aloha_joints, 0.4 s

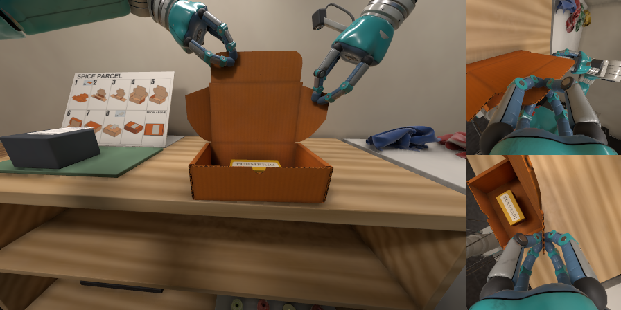R joints 82 58 -53 100 -82 76 -49, 519 -138 165, 19 45 -87, 36 -86 -36, 2, tips 0 -7 123, 8 0 122, 0 8 122, -8 0 121. L joints 81 46 -46 84 -62 67 7, 531 43 240, 0 -82 -57, 71 -40 58, 2, tips 0 8 121, 8 0 121, 0 -7 122, -7 0 121. Torso joints 330. Base. Camera 172 8 161, 94 8 -33, 9 -100 0
[1.419, 0.808, -0.803, 1.463, -1.090, 1.173, 0.124, 0.01, 0.000, 0.008, 0.121, 0.008, 0.000, 0.121, 0.000, -0.007, 0.122, -0.007, 0.000, 0.121, 1.423, 1.004, -0.931, 1.741, -1.435, 1.324, -0.859, 0.02, 0.000, -0.007, 0.123, 0.008, 0.000, 0.122, 0.000, 0.008, 0.122, -0.008, 0.000, 0.121, 0.330, 0.000, 0.000, 0.000]

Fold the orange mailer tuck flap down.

[1.319, 0.964, -0.818, 1.881, -1.477, 0.839, 0.105, 0.00, 0.000, -0.013, 0.105, -0.022, 0.000, 0.095, 0.000, 0.026, 0.091, 0.023, 0.000, 0.094, 1.422, 1.004, -0.931, 1.739, -1.435, 1.325, -0.861, 0.00, 0.000, 0.007, 0.114, -0.008, -0.004, 0.112, 0.000, -0.006, 0.113, 0.002, -0.004, 0.116, 0.330, 0.000, 0.000, 0.000]
